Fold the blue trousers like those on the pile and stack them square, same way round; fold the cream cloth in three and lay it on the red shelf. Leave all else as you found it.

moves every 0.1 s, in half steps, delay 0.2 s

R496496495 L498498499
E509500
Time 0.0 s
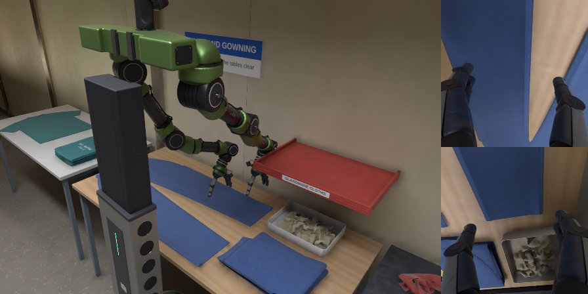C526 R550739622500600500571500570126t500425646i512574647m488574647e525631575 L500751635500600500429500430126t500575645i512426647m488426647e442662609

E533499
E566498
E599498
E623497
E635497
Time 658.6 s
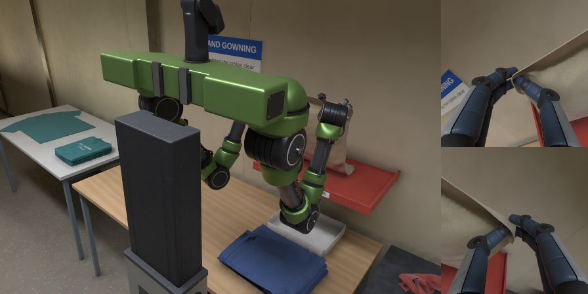C526 R617602547567495574553433448000t500493645i512500646m488501647e563671468 L574602585567495574557567453000t500505645i512497646m488498647e491669531

R478518474 L478520474502500499500
R479518479502500499500 L479518476
R482514482 L482514482
R485510486502500499500 L485510486502500499500
hold
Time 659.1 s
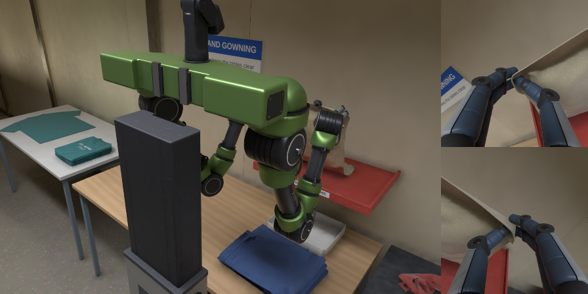C526 R612606542567494574552433447000t500493645i512500646m488501647e558675462 L570606580567494574558567453000t500505645i512497646m488498647e485673527

R495502494
hold
hold
hold
hold
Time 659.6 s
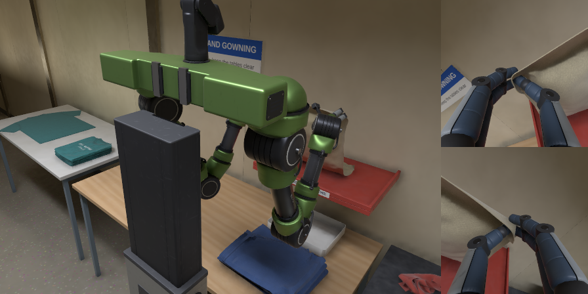C526 R611607541567493574552433447000t500493645i512500646m488501647e557676461 L569607579567493574558567454000t500505645i512497646m488498647e484674526

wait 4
R500498503 L501500502
R504498507 L505498506499500498500
R512498514498500501500 L510498512497498500500
R516498518500500503500 L514498517
R520498523498500504500 L518500521496500501500
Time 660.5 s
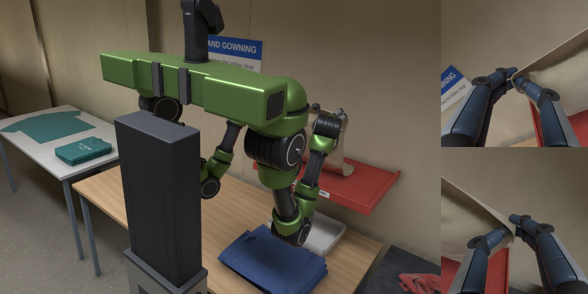C526 R612607542567493574552433447000t500493645i512500646m488501647e557675462 L570607580567493574558567453000t500505645i512497646m488498647e485674526

R522500526 L522500526
R523498527498500504500 L523498527496500501500
R523498527498500504500 L523498527496500501500
R523498527498500504500 L522500526496500501500
R523498527498500504500 L522500526496500501500
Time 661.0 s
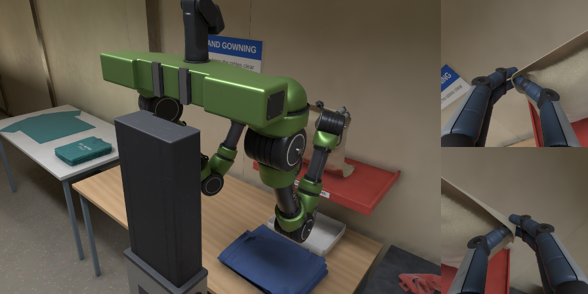C526 R617607547567496574554434448000t500493645i512500646m488501647e561673466 L574607585567496575558566452000t500505645i512497646m488498647e489671529

R523500527498500504500 L523500527496500501500
R523500527500500506500 L523498527494500500500
R523502527497500505500 L523500527494500502500
R522504529497500505500 L522502529494500502500
R521506527495500504500 L521506527495500504500
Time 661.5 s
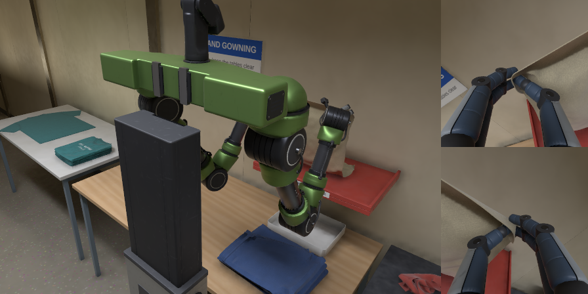C526 R622608553567499574556435448000t500493645i512500646m488501647e565670470 L580608591567499575558564449000t500505645i512497646m488498647e492668533

R521510527495500504500 L521510527495500504500
R519512526495500504500 L519512526495500504500
R519514526495500504500 L519514526494500505500
R518516524495500504500 L519518526494500505500
R520516523495500504500 L521518524494500505500
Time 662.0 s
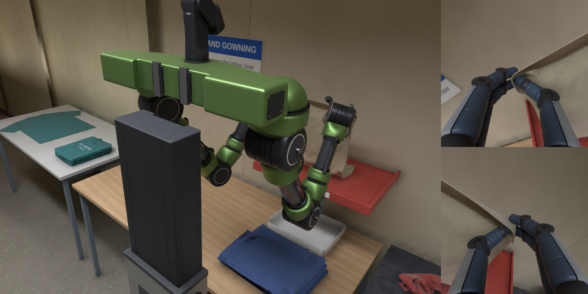C526 R627610559567504574558436451000t500493645i512500646m488501647e568667473 L585610597566504575556564447000t500505645i512497646m488498647e495665537

R520520523494500505500 L520520523495500504500
R518522521494500505500 L517522523495500504500
R517522520494500505500 L515524521495500504500
R515524521 L514524519495500504500
R515526521495500504500 L514526519495500504500
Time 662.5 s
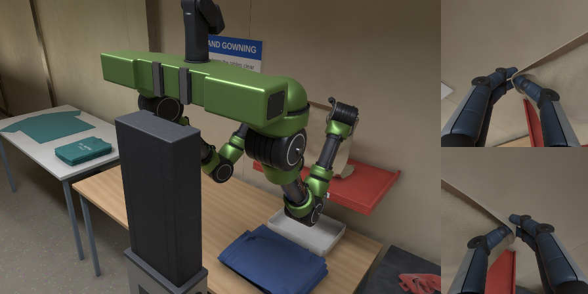C526 R632614565567509574561436453000t500494645i512500646m488501646e569665475 L590614603566509574554564445000t500505645i512497646m488498647e497663539

R514528519495500504500 L514526519495500504500
R514528519495500504500 L516526518495500504500
R514526517495500504500 L516528518495500504500
R514526517495500504500 L514528517495500504500
R514526517495500504500 L513528518495500504500
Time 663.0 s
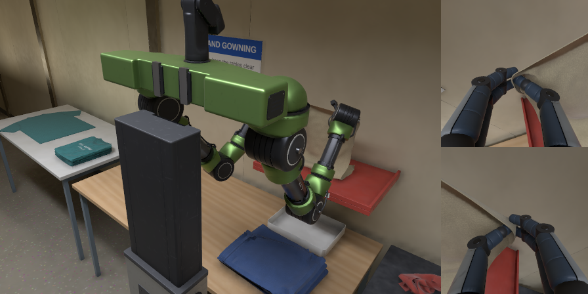C526 R636620569566513573562436455000t500494645i512500646m488501646e570664476 L593620607566514574552563443000t500505645i512497646m488498647e497662540

R514526519 L514526519495500504500
R515526521497500503500 L514526519
R515526521495500504500 L515526521497500503500
R514526519 L515526521497500503500
R514526519497500505500 L515524521495500504500
